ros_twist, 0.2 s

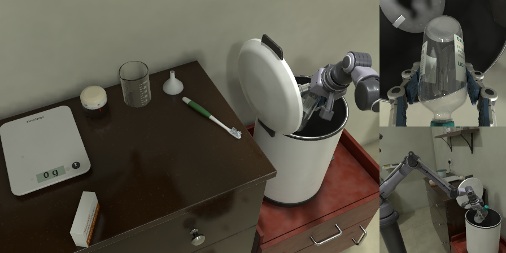R 626 -159 365, 45 6 -89, 52 79 31, 59. Camera 13 454 1187, 61 -26 -75, -41 -91 -1

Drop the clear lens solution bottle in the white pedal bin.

twist: {linear: {x: 0.073, y: -0.015, z: -0.228}, angular: {x: 0.19, y: 0.25, z: -0.04}}
gripper: {position: 0.050}
